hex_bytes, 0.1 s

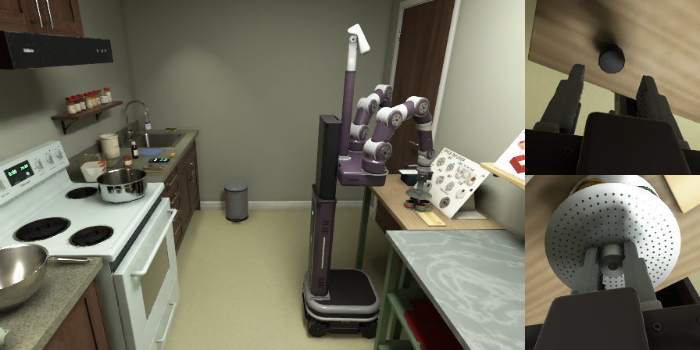R 859 716 1640, 0 100 1, -44 1 -90, 24. L 760 724 2051, 0 100 0, 25 0 -97, 54. Base. Camera 808, 0 35 94, 100 0 0

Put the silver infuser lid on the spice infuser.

7FE80282F800800800D618008008008008008006D5800800800
